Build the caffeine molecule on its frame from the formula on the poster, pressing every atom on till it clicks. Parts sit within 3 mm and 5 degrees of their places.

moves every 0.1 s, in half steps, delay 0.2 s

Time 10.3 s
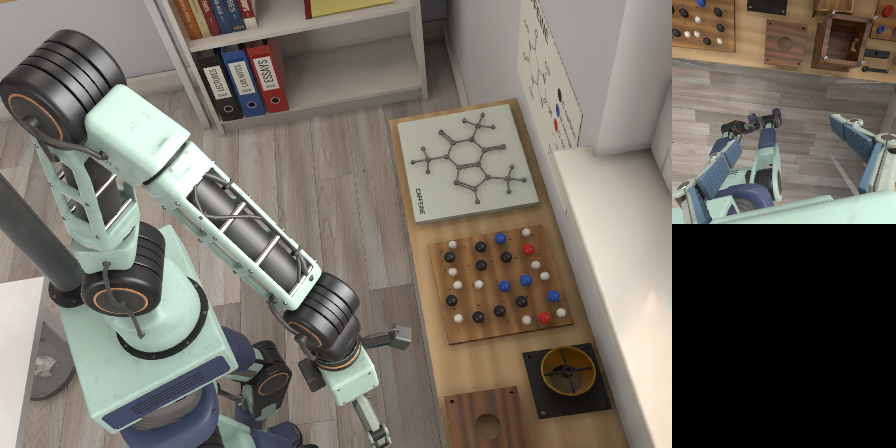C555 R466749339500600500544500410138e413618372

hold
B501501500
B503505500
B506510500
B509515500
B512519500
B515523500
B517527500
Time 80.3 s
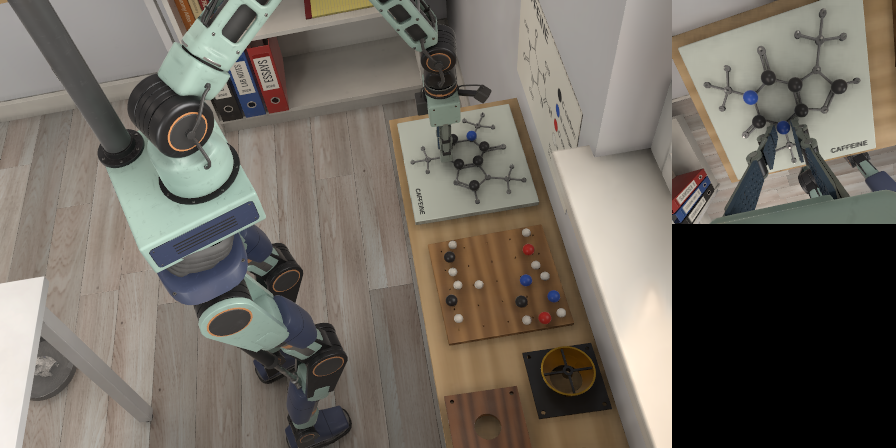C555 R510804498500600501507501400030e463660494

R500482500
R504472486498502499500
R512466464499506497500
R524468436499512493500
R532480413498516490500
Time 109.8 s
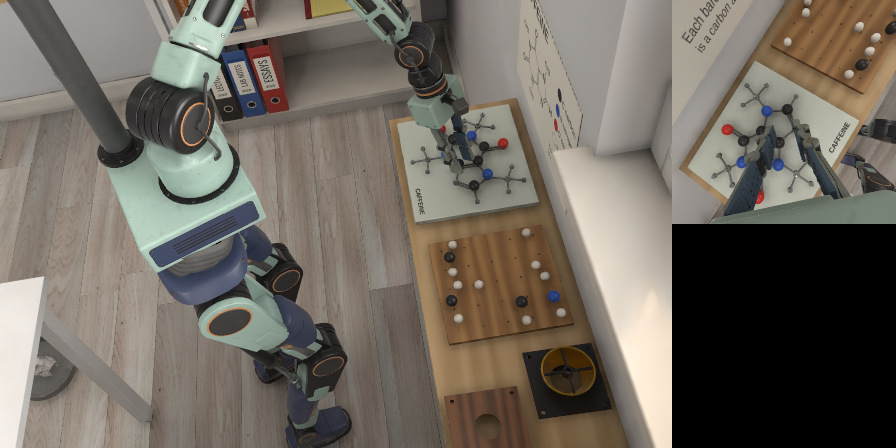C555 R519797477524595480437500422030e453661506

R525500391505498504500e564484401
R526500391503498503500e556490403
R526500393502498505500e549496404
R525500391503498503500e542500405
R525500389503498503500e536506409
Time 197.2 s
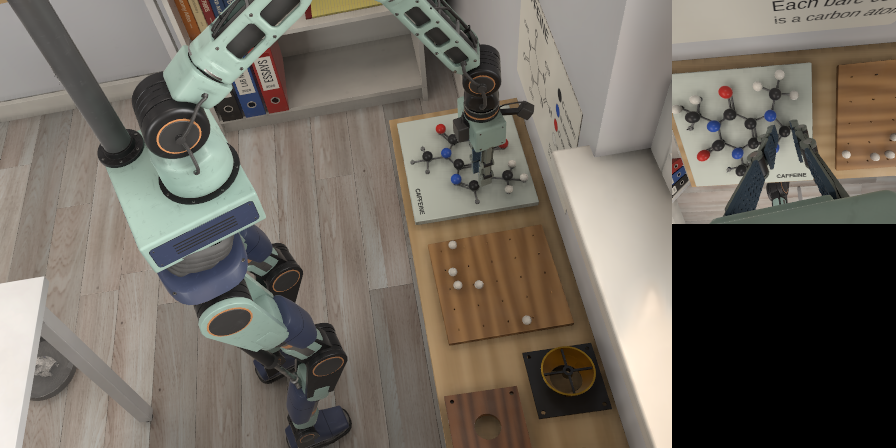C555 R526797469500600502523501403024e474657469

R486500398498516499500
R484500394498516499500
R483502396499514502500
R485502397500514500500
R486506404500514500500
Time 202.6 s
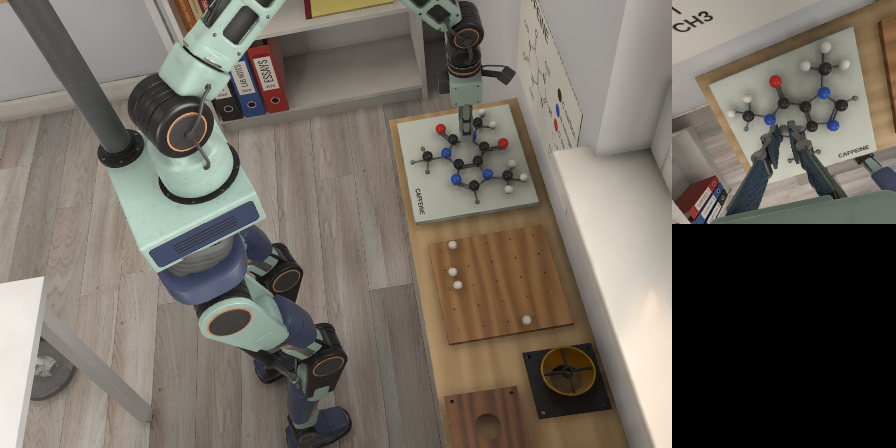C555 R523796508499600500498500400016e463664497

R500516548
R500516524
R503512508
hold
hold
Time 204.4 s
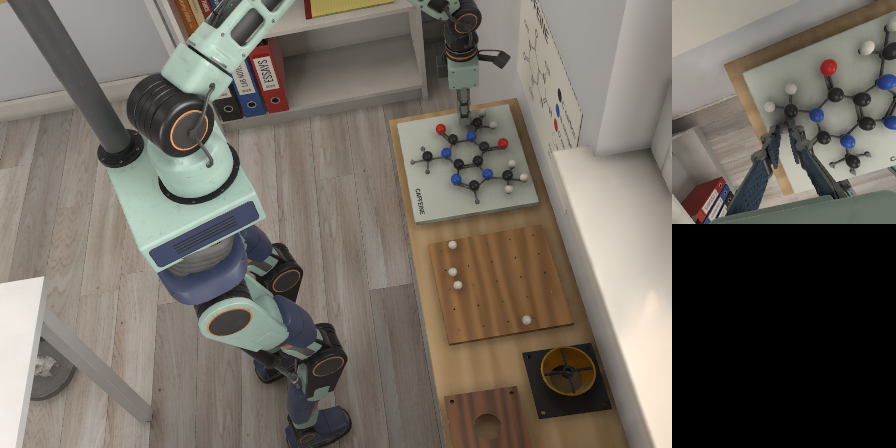C555 R523805522500600501498501400016e464674503

hold
R496512498
R498506499
R498504499
hold
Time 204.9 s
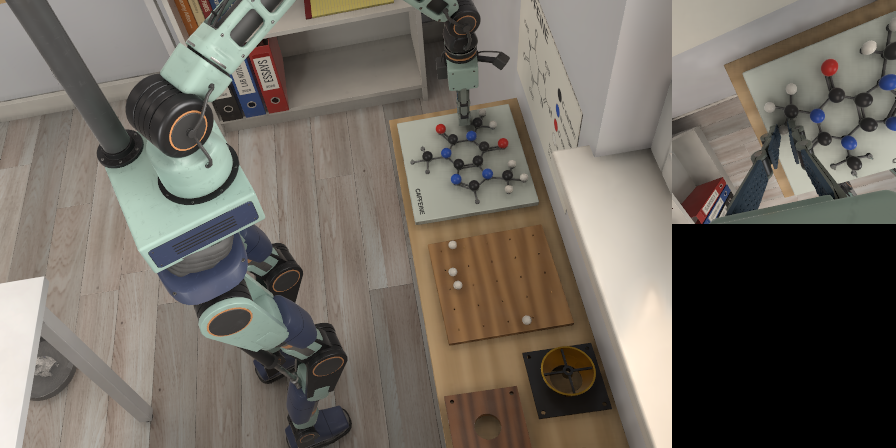C555 R523806522500600501498501400015e464674503

hold
R498498499
R500494500
hold
hold
hold
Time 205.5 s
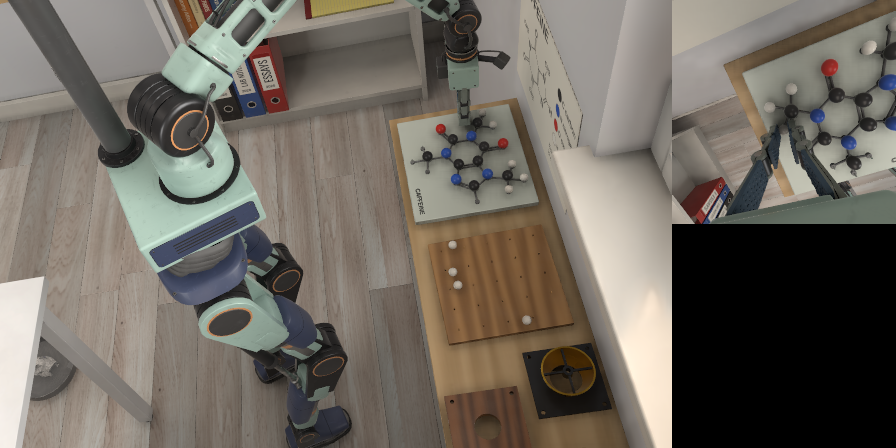C555 R523806522500600501499501400015e464674503

R500494500500500500510
R500494500500500500508
hold
R498502499
R498496499
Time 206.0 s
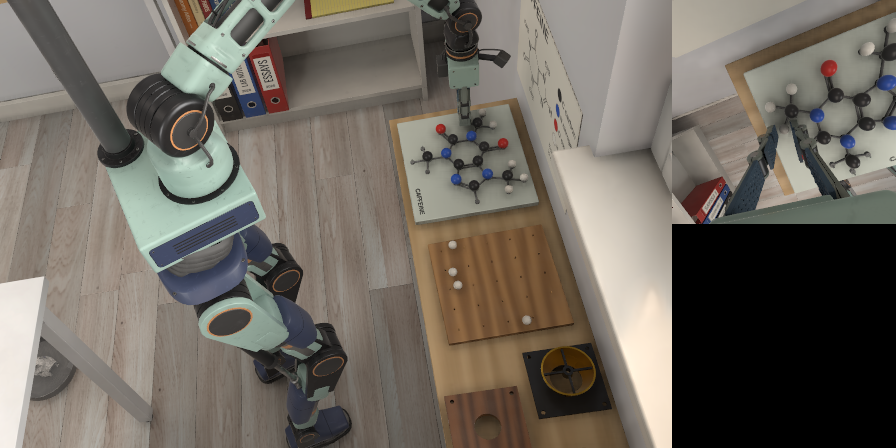C555 R523804522500600501499501400024e464673503

R498484499
R498472486500502500500
R493468462500506500500
R490474434500510500500
R485484410499514502500
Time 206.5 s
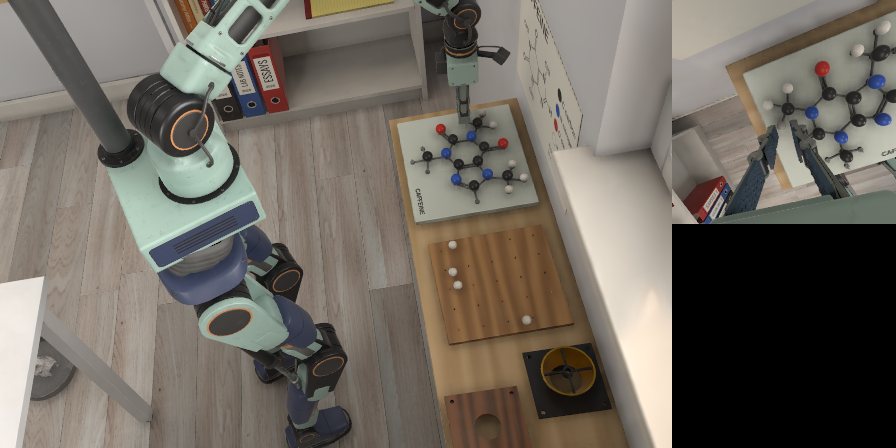C555 R522800518500600501497501400024e463668501

R482494398499516502500e506464461
R482498393500516500500e510468458
R481500395500516500500
R481500395499516502500
R483500396499516502500
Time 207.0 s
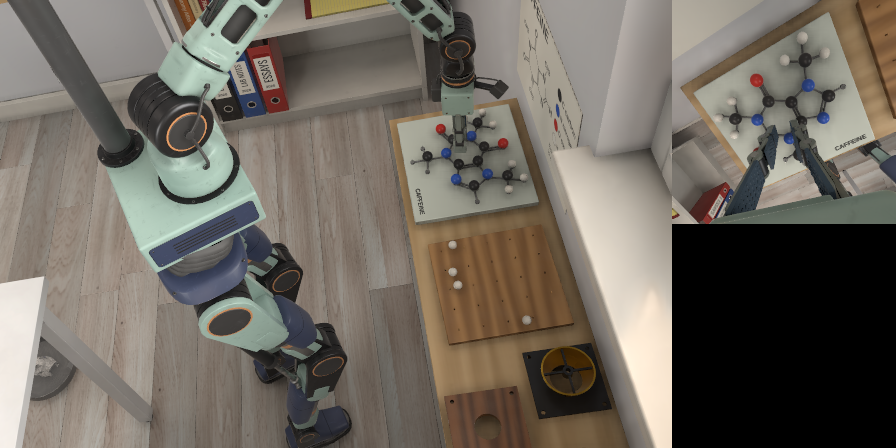C555 R518797492500600501482501402024e465658489

R482500393500518500500
R480500393500518500500
R481500395499516502500
R482500398497516501500
R480500397497516501500
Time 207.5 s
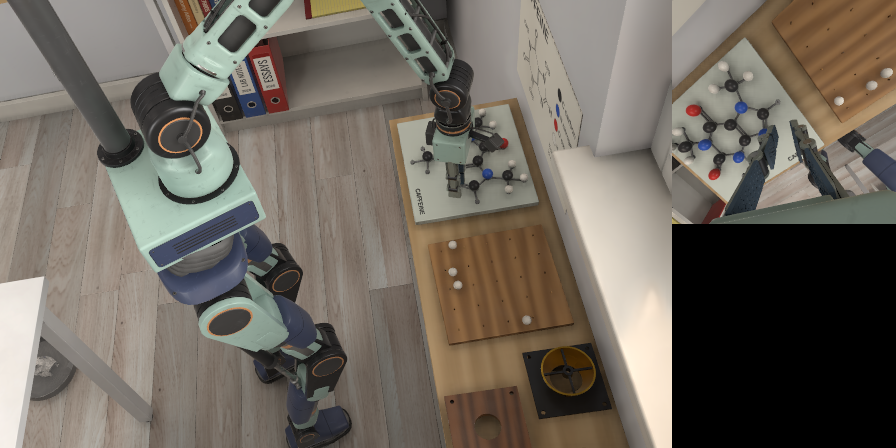C555 R513797463500600502467502406024e469653472

R479500394500516500500
R483502396500516500500
R482506402499516502500
R485512417499514502500
R487516440498510499500
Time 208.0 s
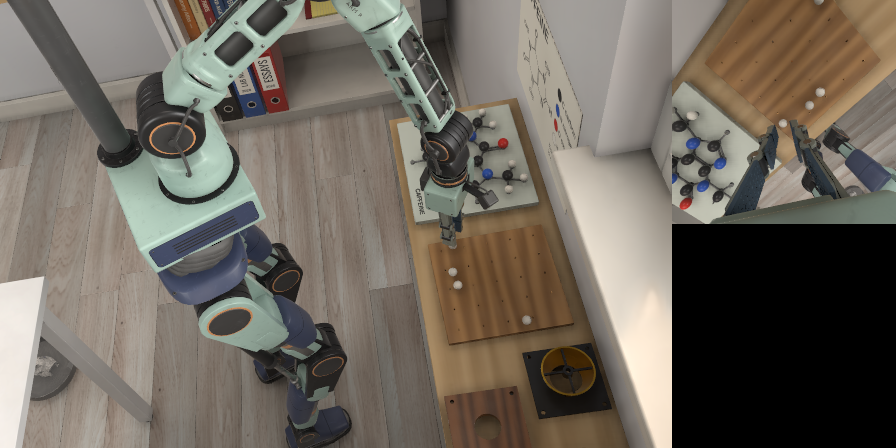C555 R509798435500600501453501412024e472651455

R493518466
R498514486
R500508496
hold
hold
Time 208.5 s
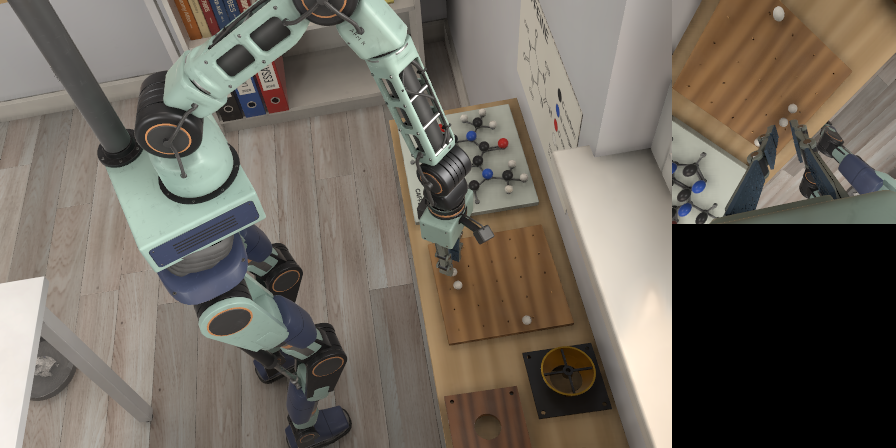C555 R507802426500600501449501414024e474654448

hold
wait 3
R502512501
R501524503
R499526502
R498522499
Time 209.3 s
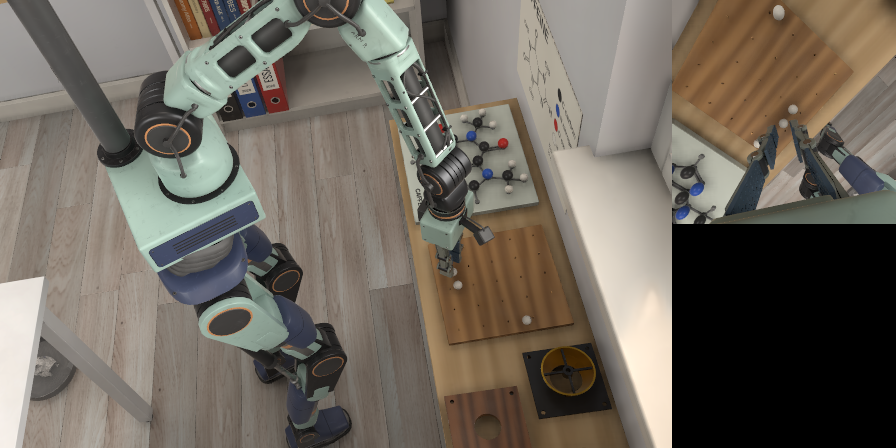C555 R507804426500600501449501414024e476655447

R500514500
R500508500
R500504500
hold
hold
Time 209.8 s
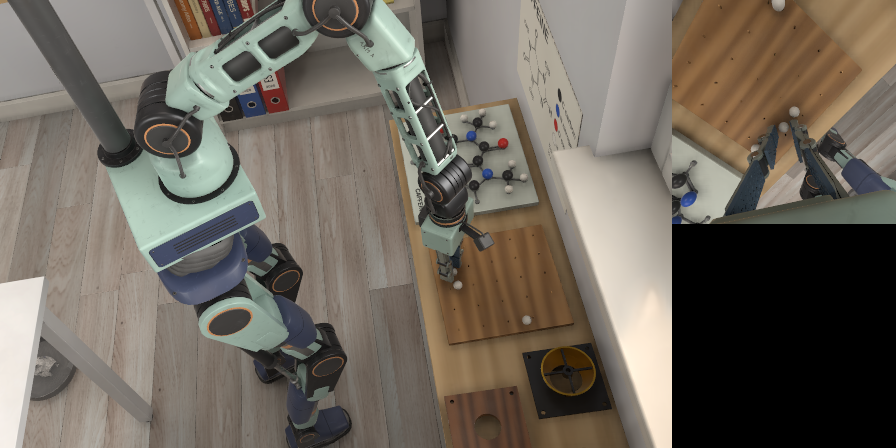C555 R507808426500600501449501414024e477658446

R500500500500500500476
hold
hold
hold
hold
hold
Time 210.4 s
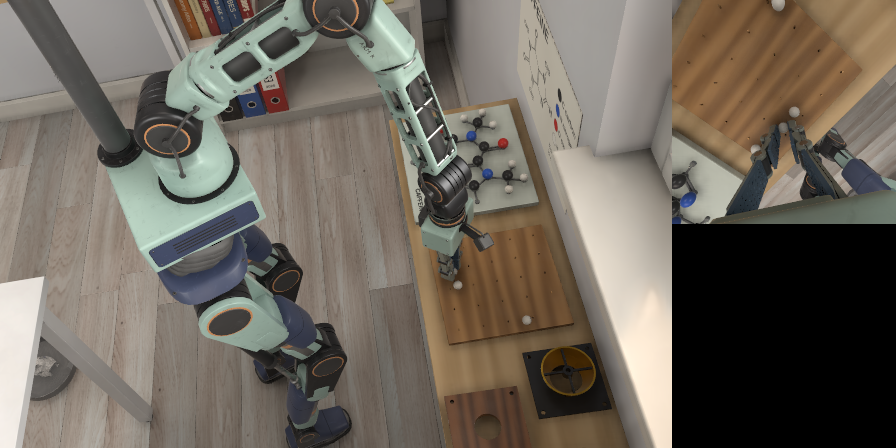C555 R507808426500600501449501414016e477658446

hold
hold
R500488500e495494511
R501476503
R499460517
R496450533
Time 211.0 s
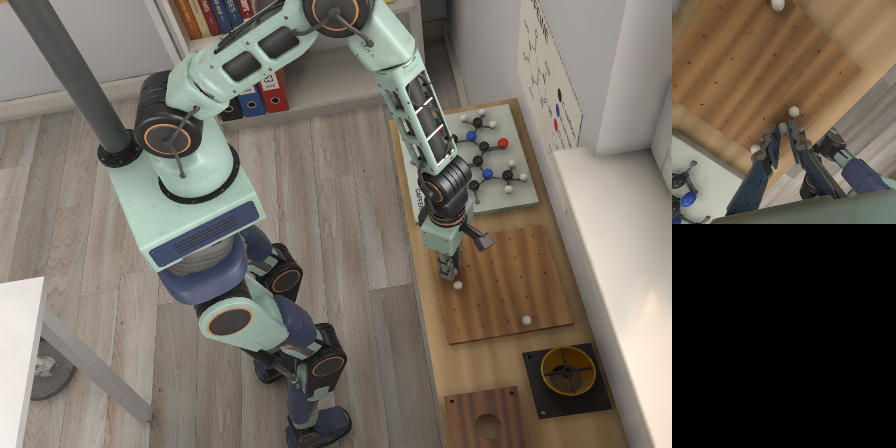C555 R507806426500600501449501414015e476656448

R494456563
R490474587
R490490601
R490496601502502501500
R490500601
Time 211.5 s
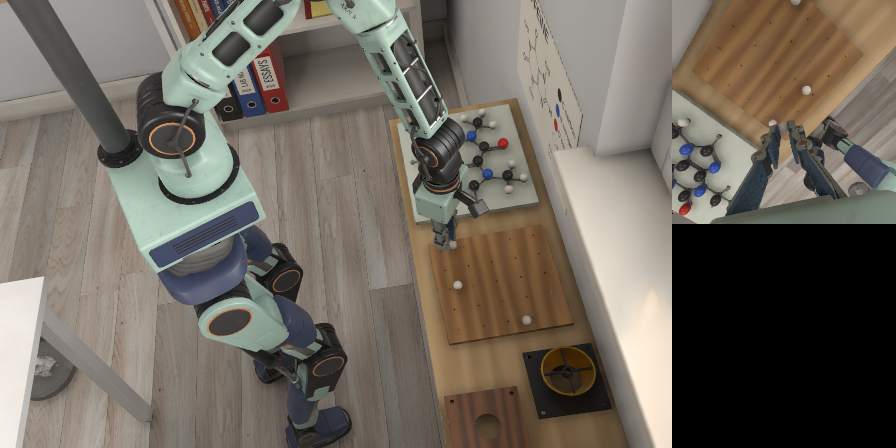C555 R505796442500600500449500414015e469649462

R489500603
R491500603
R492500602
R490500601
R489500603
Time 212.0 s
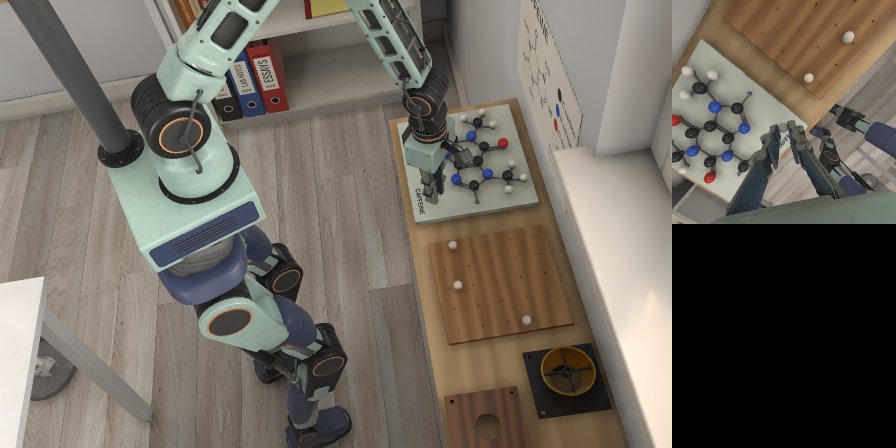C555 R502796470500600501449500414015e462649480

R489502603
R490504601
R493508589
R492514573
R495516546
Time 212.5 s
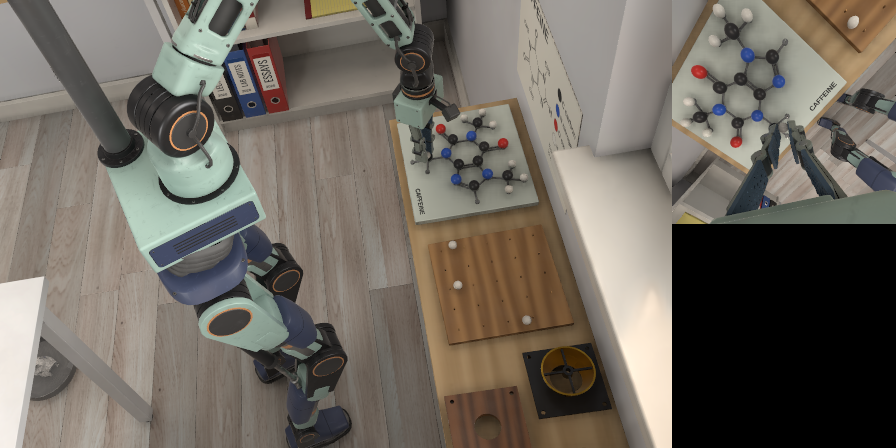C555 R499797497499600501449500414015e454652497

R498516523
R500510509
hold
R501500498
hold
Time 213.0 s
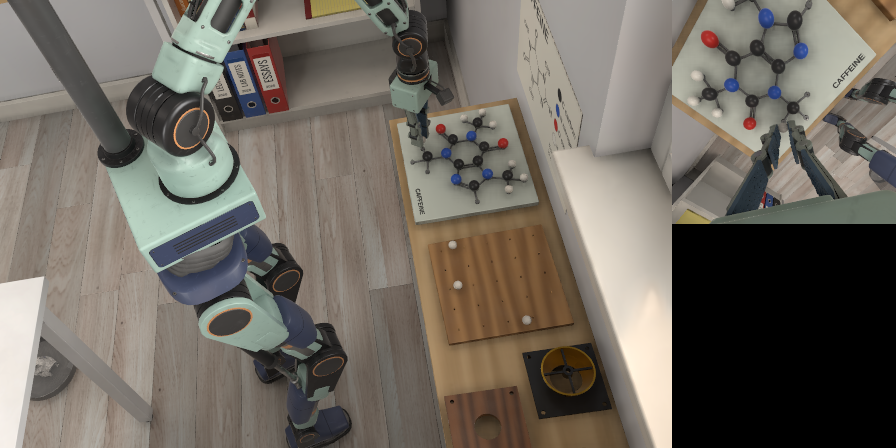C555 R498800506499600501449501414015e453656501

hold
hold
hold
R498508499e498508510
R497516501e502514510
R499518502e506514505
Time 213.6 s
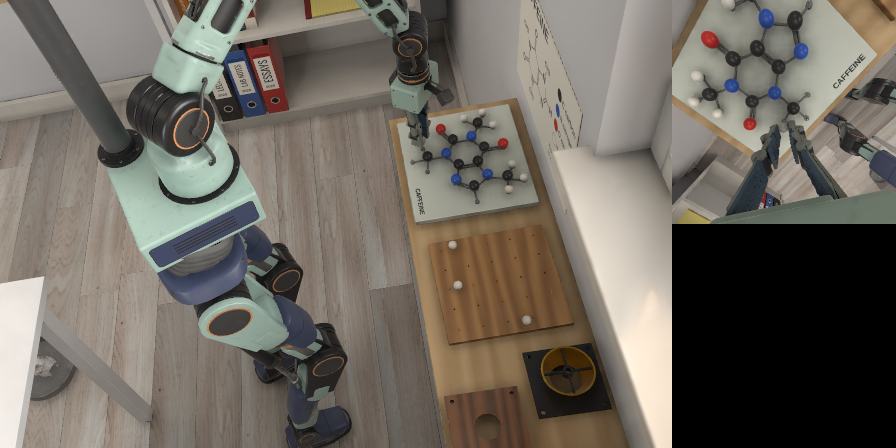C555 R498801505499600501449501414015e453656501

R500518500e510512502
R499518497e511512500
R498518499e509512500
R496516498e509510500
R495518498e508512501
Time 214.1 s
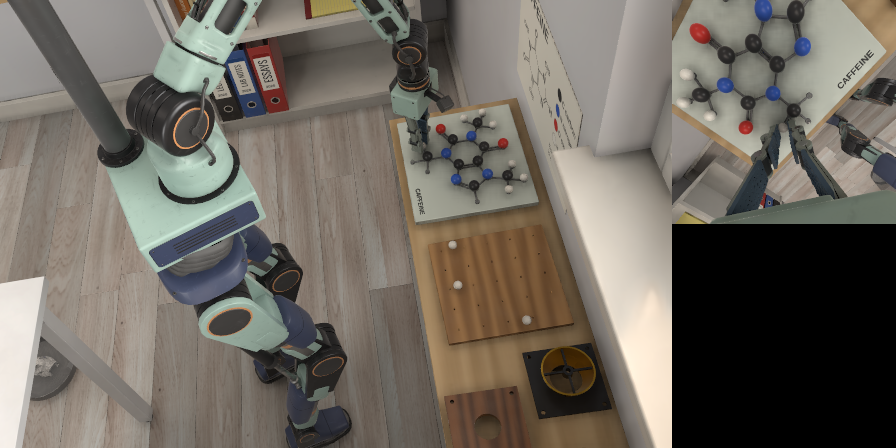C555 R498805506500600501449501414015e455659502

R495520498e508512501
R495518498e505512502
R496510498e504508502
R498504499e501504503
R498502499e501502503
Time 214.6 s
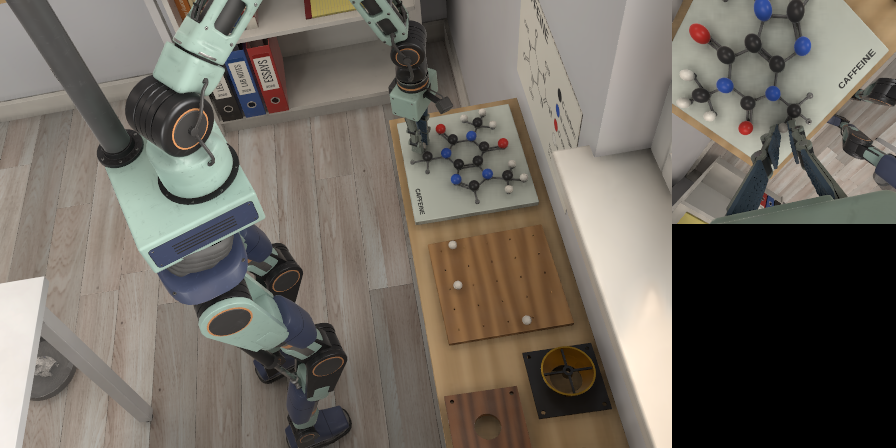C555 R498805506500600501448501414015e455659502

Re502502501
hold
hold
R498498499
R500496500
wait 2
